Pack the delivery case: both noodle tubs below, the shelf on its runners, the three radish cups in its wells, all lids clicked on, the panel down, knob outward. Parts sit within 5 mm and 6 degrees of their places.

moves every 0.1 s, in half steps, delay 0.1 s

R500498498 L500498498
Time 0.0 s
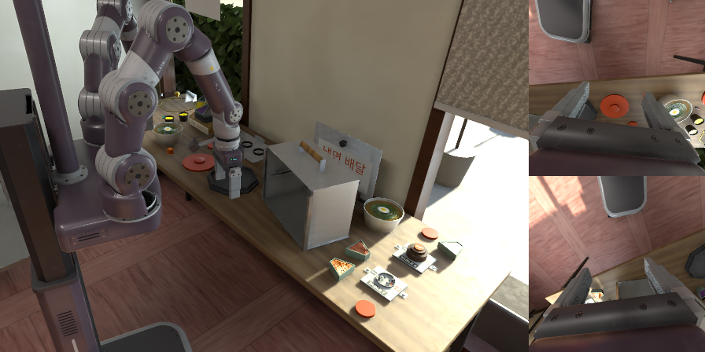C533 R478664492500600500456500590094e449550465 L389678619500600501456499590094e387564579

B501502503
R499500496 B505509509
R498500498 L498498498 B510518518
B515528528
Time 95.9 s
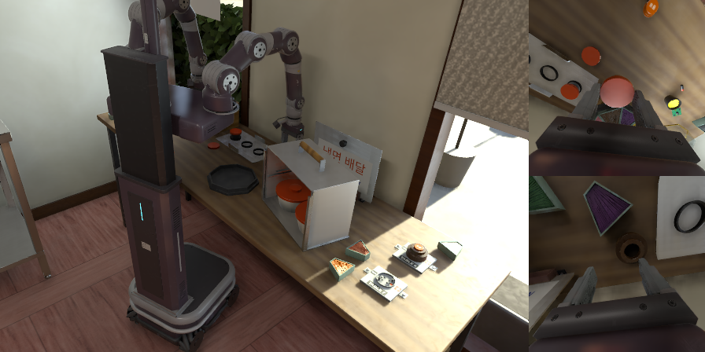C533 R538721658500600501434499575075e521598643 L431694704499600501409499542058e414573682

L549500464500528500500
L561500456500532500500
L574498450500536500500
L585498446498540498500
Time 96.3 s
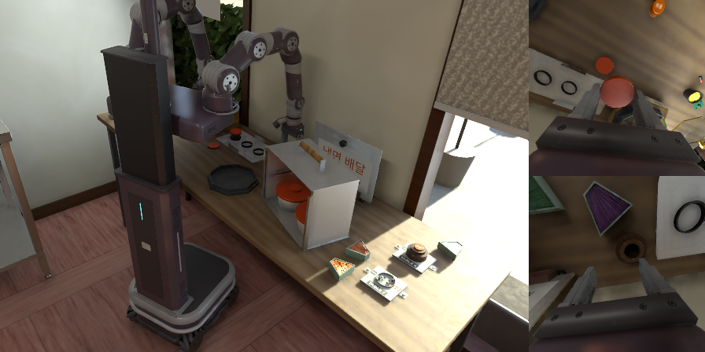C533 R538721658500600501434499575075e521598643 L441694696499600501419499559058e421573676

L591498447498540498500
L598500452498538500500
L603500459498536500500
L605500468498532498500
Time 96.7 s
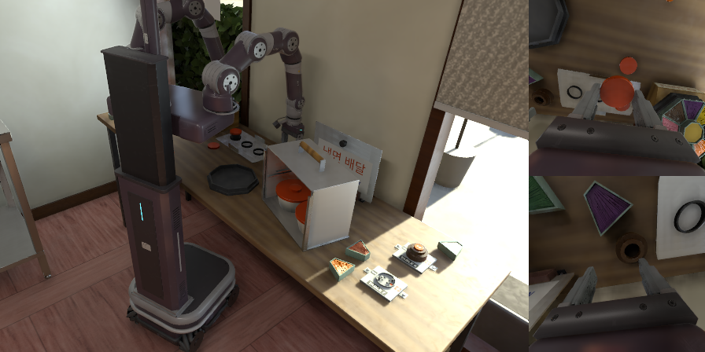C533 R538721658500600501434499575075e521598643 L460694685499600501438499579058e431576668

L598498477500526498500
L577498487500518498500
L560500496500512498500
L567510500498512498500
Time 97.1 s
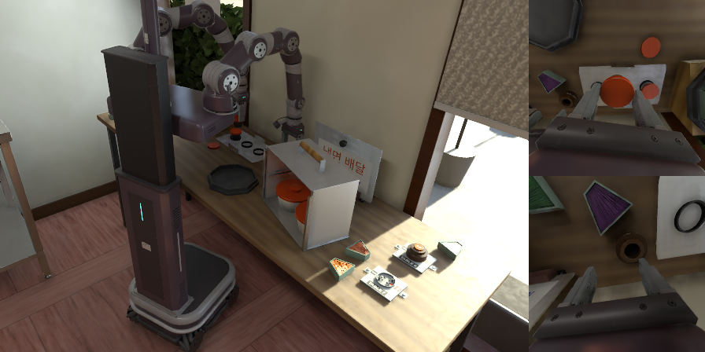C533 R538721658500600501434499575075e521598643 L479694680499600501454499589058e440582664

L584522499500514498500
L586548499500516498500
L575572499500516498500
L551590499500514498500
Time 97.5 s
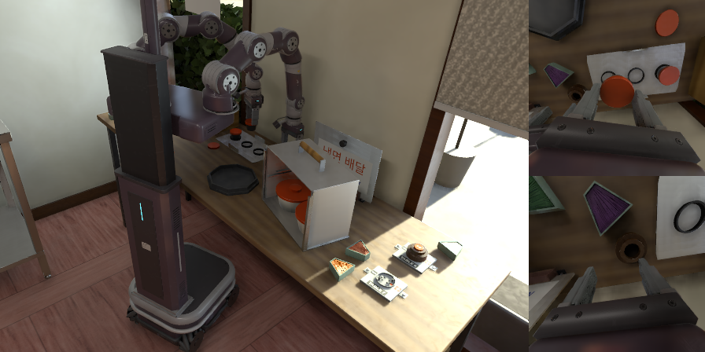C533 R538721658500600501434499575075e521598643 L495699680499600501463499593058e449593663

L527592499501510496500
L508574499501506496500
L500548502
L498522502
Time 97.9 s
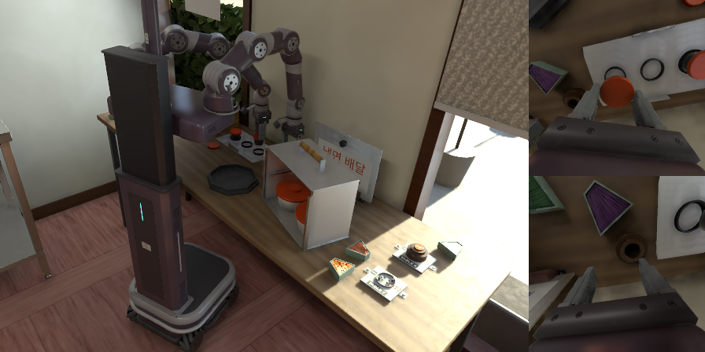C533 R538721658500600501434499575075e520598643 L503717679499600501470499595058e455612664

hold
L498498500
hold
hold
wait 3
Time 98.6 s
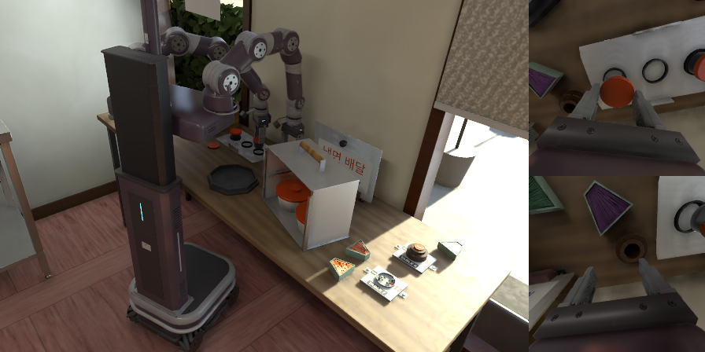C533 R538721658500600501434499575075e520598643 L503720680500600501470499595058e455615664

R496498499 L496498501
R494498501
hold
hold
hold
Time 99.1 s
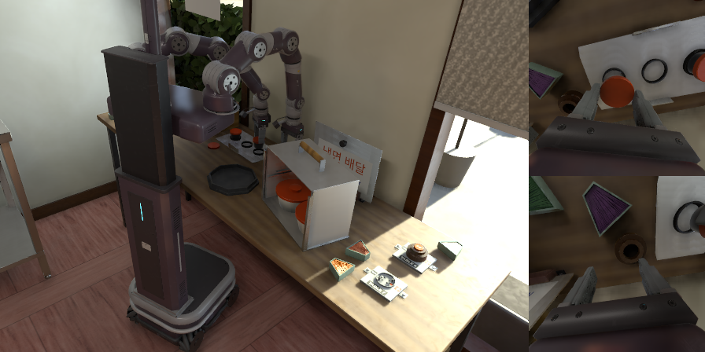C533 R538721658500600501434499575075e520598643 L502721680500600501470499595058e455615664

L499508494
L500518490
L499524492498502498500
L499522496
L498522498
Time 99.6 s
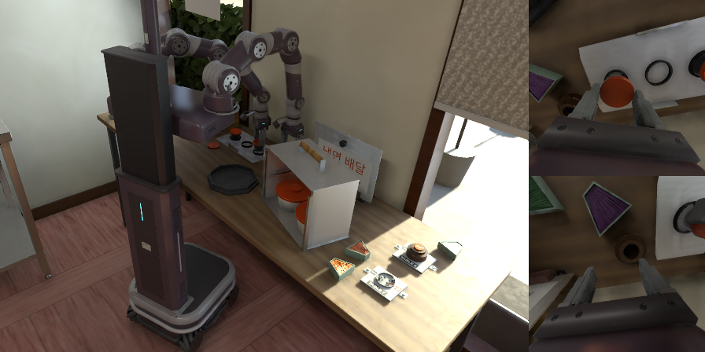C533 R538721658500600501434499575075e520598643 L503724679500600500471500596058e455618664

L498516500
L496508499
L498500500
hold
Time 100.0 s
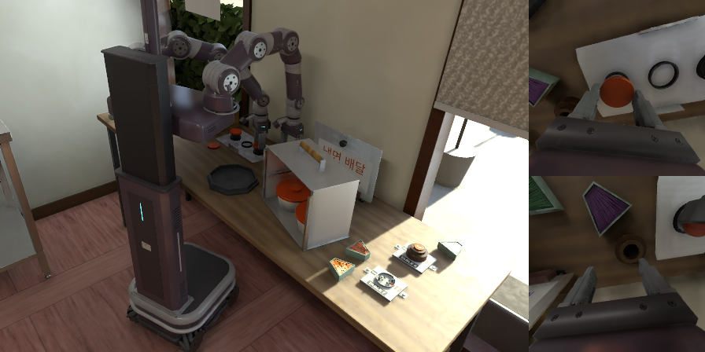C533 R538721658500600501434499575075e520598643 L503728679501600500471500596058e456621664

hold
L498500500500500500517
hold
hold
hold
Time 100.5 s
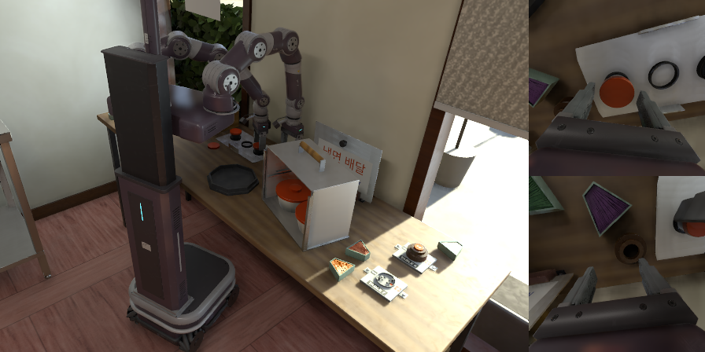C533 R538721658500600501434499575075e520598643 L503728679501600500471500596075e456622664

L496488499
L496470499
L496454499
L496450499
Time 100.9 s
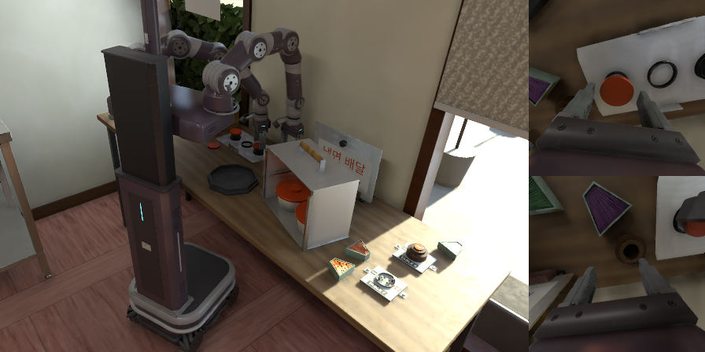C533 R538721658500600501434499575075e520598643 L503725679501600500471500596075e455619664

L477462502500496500500
L448482509500492500500
L418500516500490500500
L401510519500488500500
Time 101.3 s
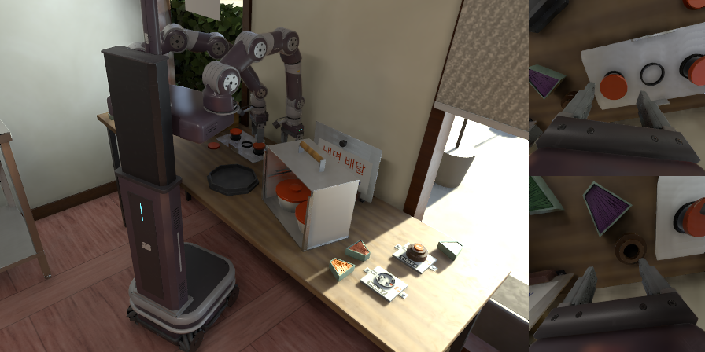C533 R538721658500600501434499575075e520598643 L498718679501600500469500595075e453609665

L393518521500484502503
L391522521500482502500
L391524521500480502500
L391524521500480500500
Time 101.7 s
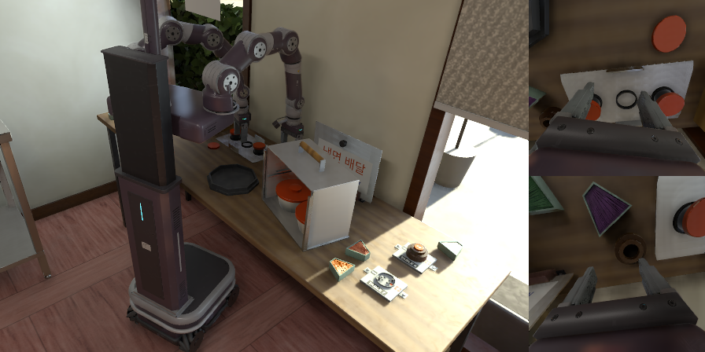C533 R538721658500600501434499575075e520598643 L477722684501600500459501591078e447603670

L393524521500478500500
L397522520502478500500
L416518516502480502500
L441512510500486502500
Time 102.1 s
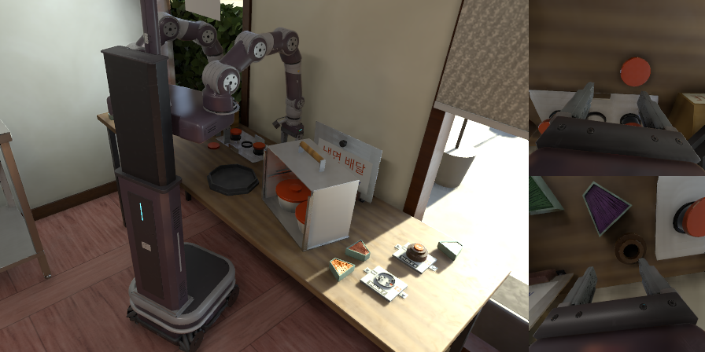C533 R538721658500600501434499575075e520598643 L456727689501600500445501584078e439603678

L466506506500490500500
hold
L494500499
hold
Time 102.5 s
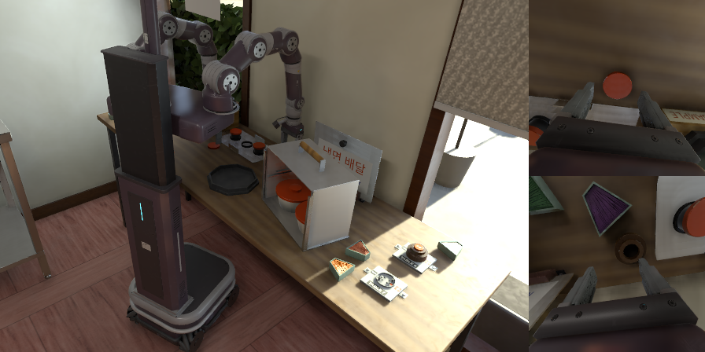C533 R538721658500600501434499575075e520598643 L448729691501600500439501579078e435604682

hold
hold
L498508500
L498520502500500500497
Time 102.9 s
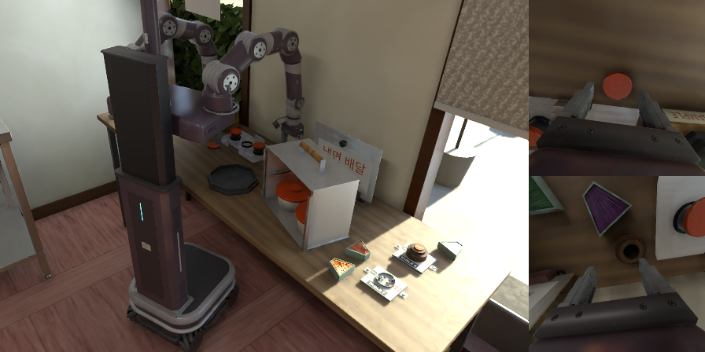C533 R538721658500600501434499575075e520598643 L448729691501600500439500579078e436604682

L498530502
L498534502500500500497
L498528500
L498518500502500500460
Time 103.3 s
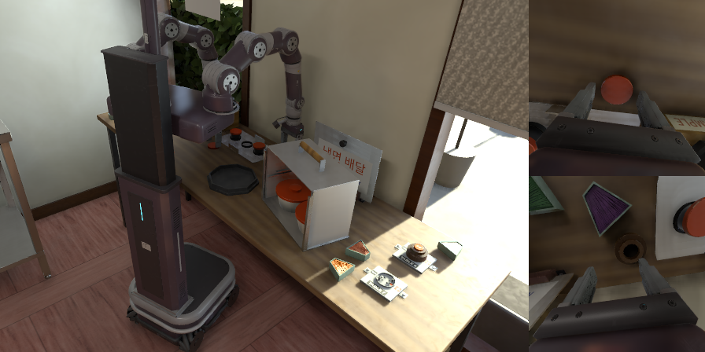C533 R538721658500600501434499575075e520598643 L448735691501600500439500579074e436610683

L498508500502500500460
L498506500500500500490
L498506498500500500490
L498506498500500500490
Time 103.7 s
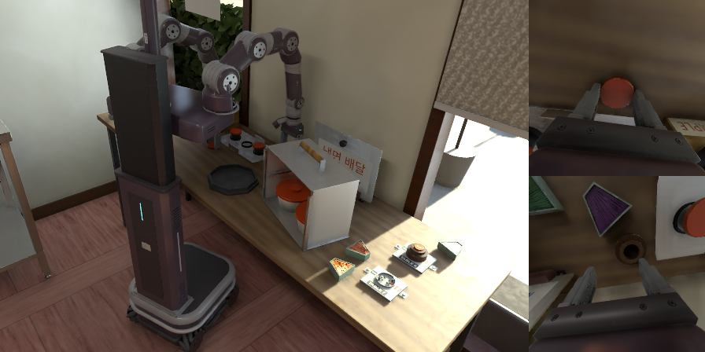C533 R538721658500600501434499575075e520598643 L448737691500600500439500579058e437611683

hold
hold
hold
hold
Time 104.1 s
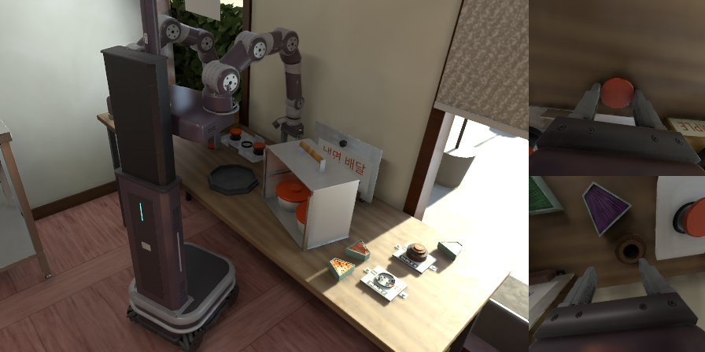C533 R538721658500600501434499575075e520598643 L448737691500600500439500579058e437611683

L498488500
L498470500
L498452500
L494446497
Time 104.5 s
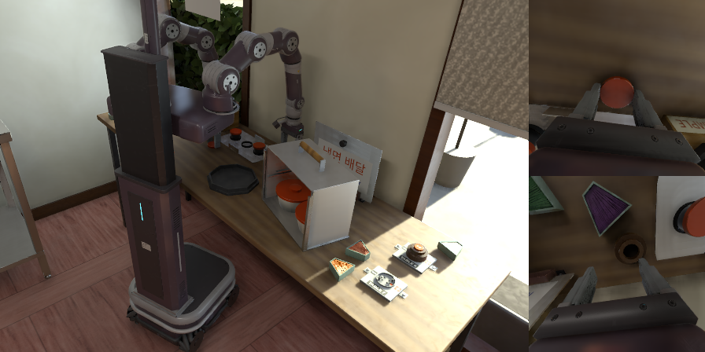C533 R538721659500600501434499575075e520598643 L448734691500600500439500579058e437609683

L486446501500496500500
L474452508500494498500
L465466512500490498500
L459480515500488498500e467480512
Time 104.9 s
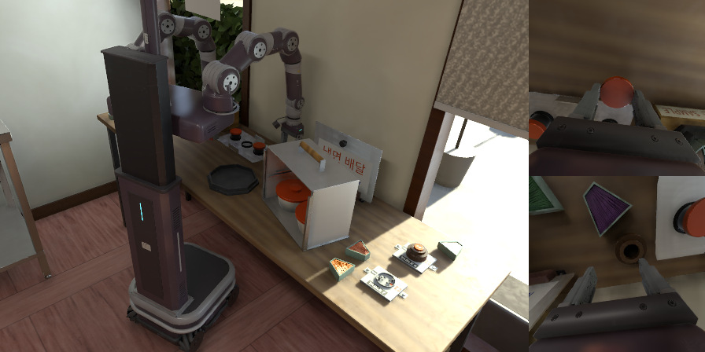C533 R538721658500600501434499575075e520598643 L445724692501600501437500578058e433599682

L441490526502482498500
L421492535502476498500
L409494541504470499500
L409498543505468497500
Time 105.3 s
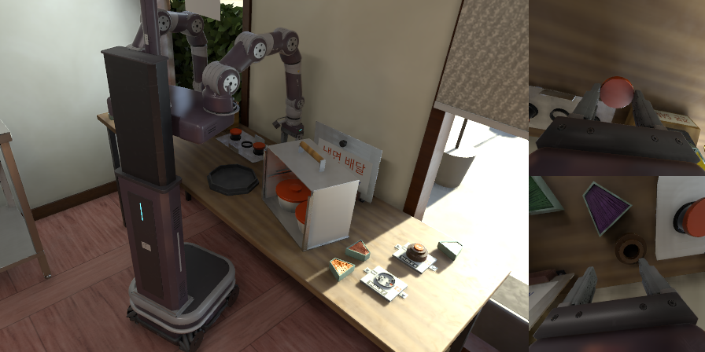C533 R538721658500600501434499575075e520598643 L434721697502600502428500569058e424595687

L425500535503472496500
L442500526502478498500
L445500533502480500500
L439500546504476499500
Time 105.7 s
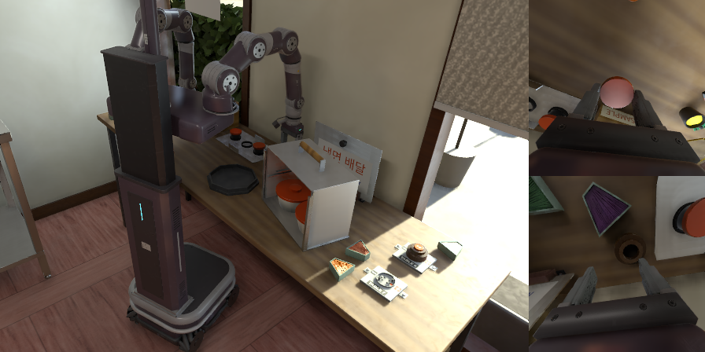C533 R537721659500600501434499575075e520598643 L419721705504600505416500554058e413594695

L432500563506474499500
L429498581506474499500
L436498594506478499500
L446498600506482499500
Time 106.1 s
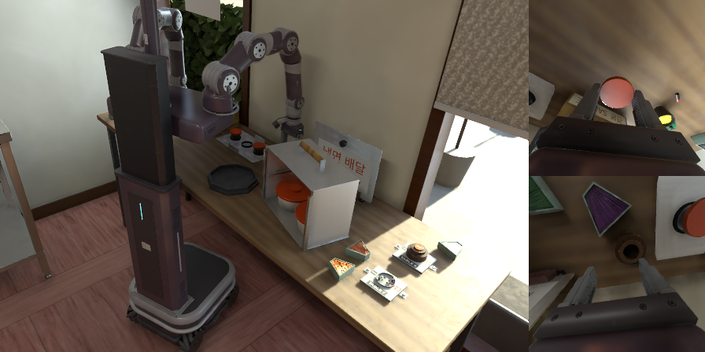C533 R538721658500600501434499575075e520598643 L406721718503600509408500538058e400595701

L453498605506488499500
R500498498 L460498609506492499500
L467498604506494499500
L475498595506496501500
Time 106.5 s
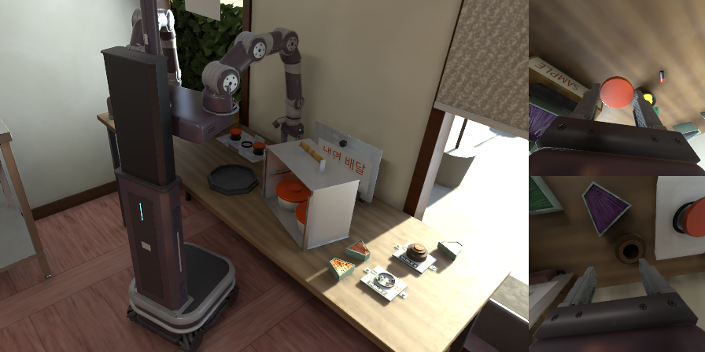C533 R538721659500600501434499575075e520598643 L396721739502599512404499529058e392598708

L483498572506500501500
L492498547
L496498522
hold
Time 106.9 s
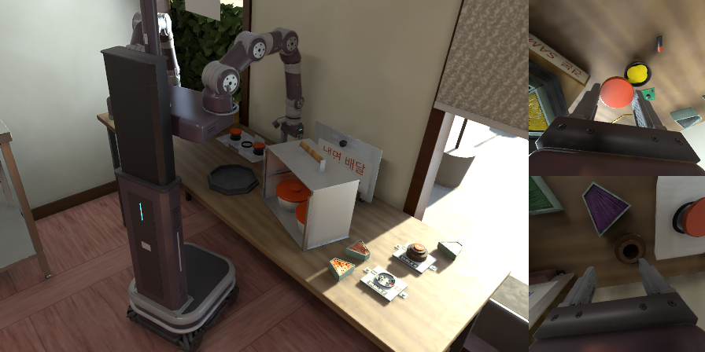C533 R538721659500600501434499575075e520598643 L393721754502599515404498528058e389603712

hold
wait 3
L500498498
L503498496
hold
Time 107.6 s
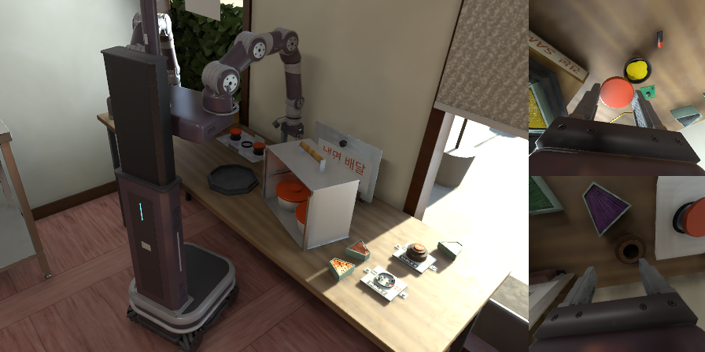C533 R538721658500600501434499575075e520598643 L393720755502599516404497528058e389603712

hold
hold
L487500492500496500500
L473502483502492500500
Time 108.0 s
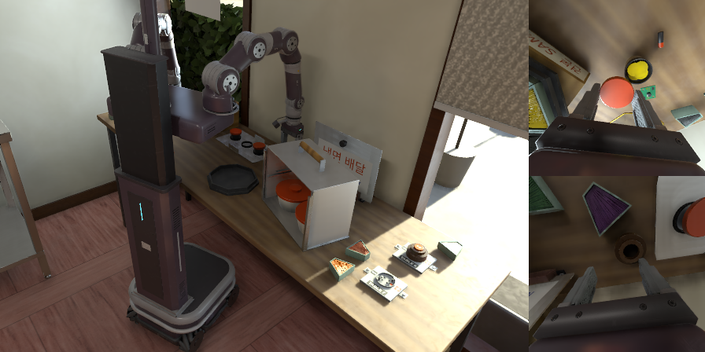C533 R538721658500600501434499575075e520598643 L393720755502599516404497528058e389603712

L458506472502490500500
L451510469502488500500
L460514475502490500500
L478516486
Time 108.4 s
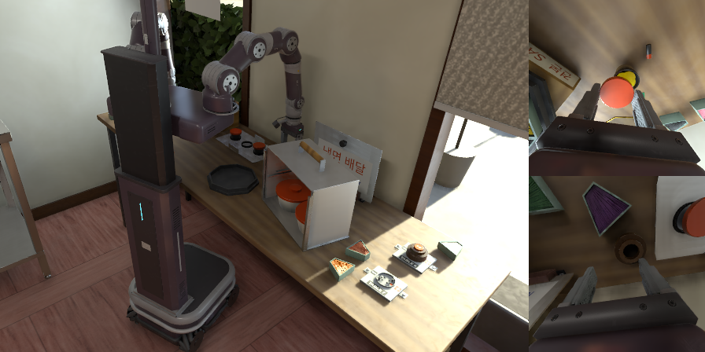C533 R538721658500600501434499575075e520598643 L385722751501599517402497522058e384603711

L491518494500498502500
L498518498
L500512502498500500500
L499506506494500499500
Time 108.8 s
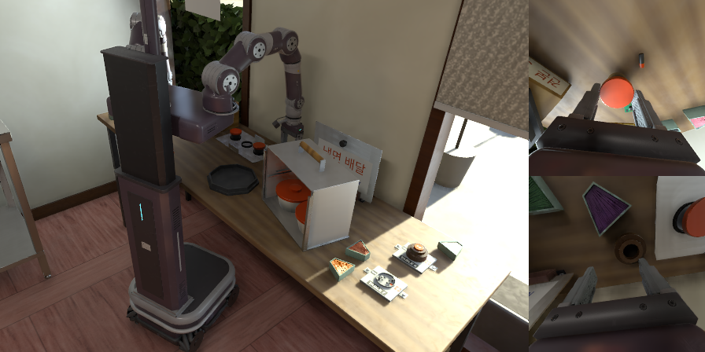C533 R538721659500600501434499575075e520598643 L383726749499599517402496519058e383606712

L499504504482500499500
L500506500472500499500
L500504500478500500500
hold
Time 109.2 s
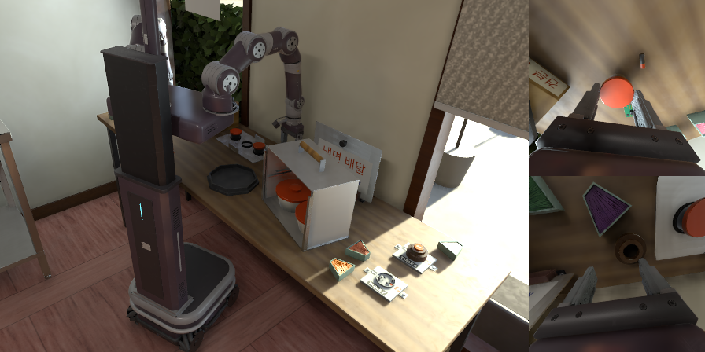C533 R538721658500600501434499575075e520598643 L383728750500600505402499519058e382609714

hold
hold
L500508498
L500520498
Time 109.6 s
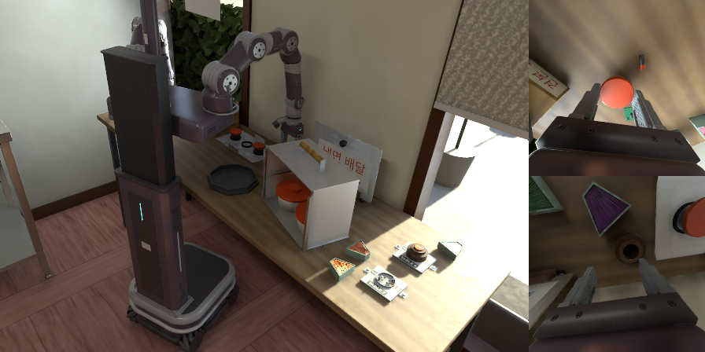C533 R538721658500600501434499575075e520598643 L383728750500600501402500519058e383610715

L500526498
L500534498
L500536498
L498532498
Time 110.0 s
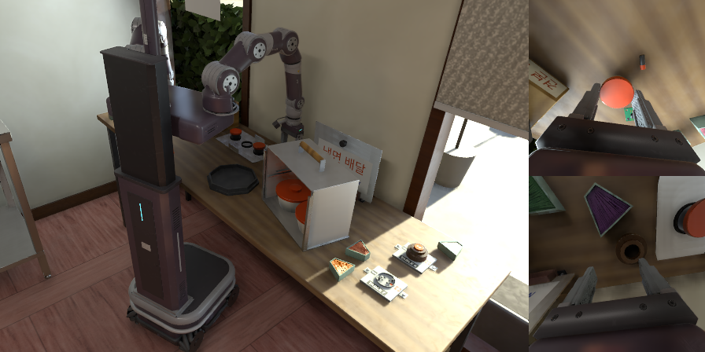C533 R538721658500600501434499575075e520598643 L383729750500600502402499519058e383612715

L498516498
L498500498
L500488498
L500476498
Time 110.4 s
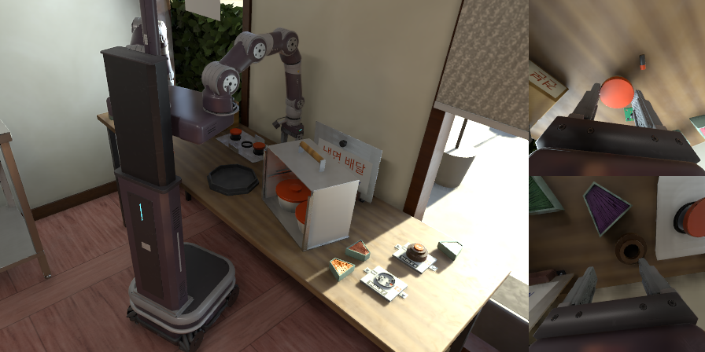C533 R538721658500600501434499575075e520598643 L383729750499600502402499519058e383612715

L499460496
L499452494
L499460496
L500474500
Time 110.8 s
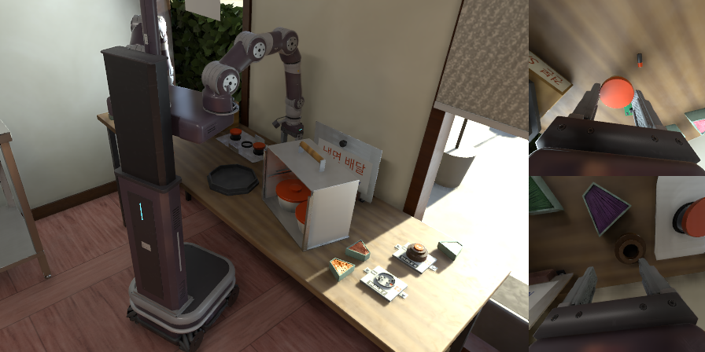C533 R537721658500600501434499575075e520598643 L383722750500600502402499519058e383605714

L500488500
hold
L498498498
hold
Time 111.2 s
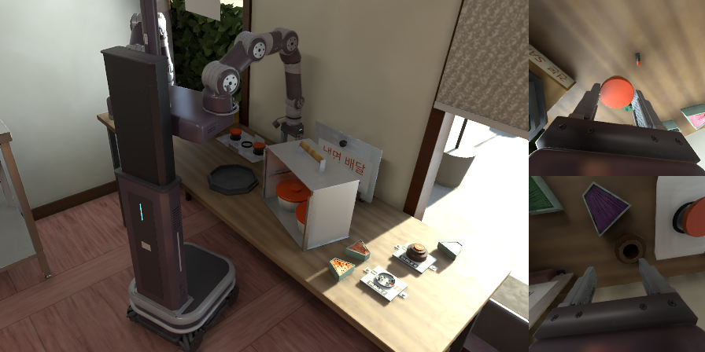C533 R538721659500600501434499575075e520598643 L383719750500600501402499519058e383603713

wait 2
L503478494
L506460487
L521454461500504500500
L536464437500508500500
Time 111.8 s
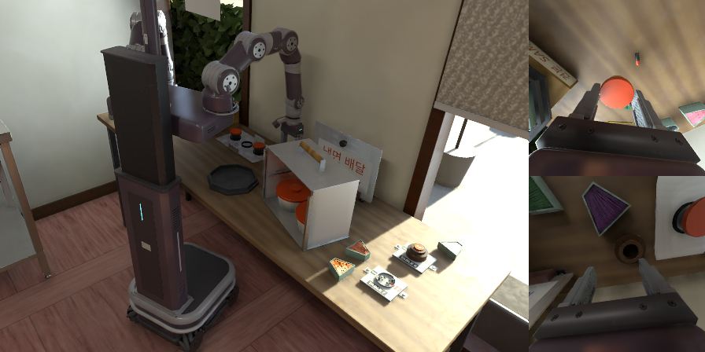C533 R538721659500600501434500575075e520598643 L383716749500600502402499519058e383599712

L538480438500508500500
L531494449498508500500
L540504446498512500500
L557508433500516500500
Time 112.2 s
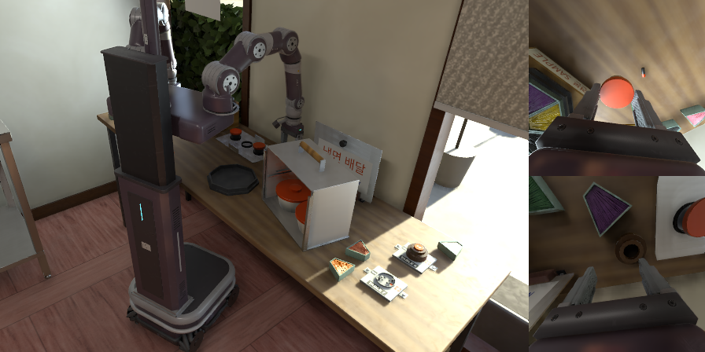C533 R538721658500600501434499575075e520598643 L390711738500600502403499525058e388591707

L574506426500522498500
L585504424500528498500
L592502429500532500500
L593502433498532500500
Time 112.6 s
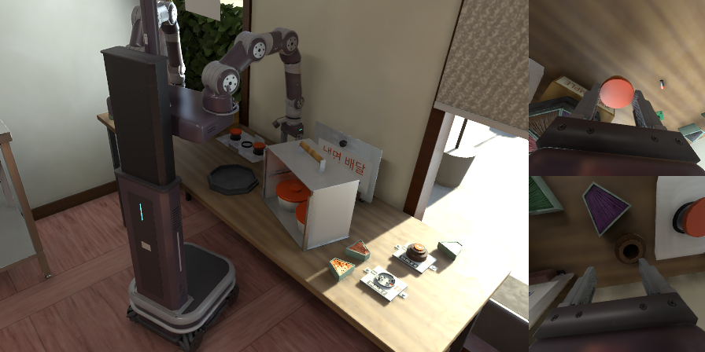C533 R538721658500600501434500575075e520598643 L404713724500600502408499539058e399589702

L585500444498530498500
L572500452498528498500
L560498462500524500500
L555498467500520500500
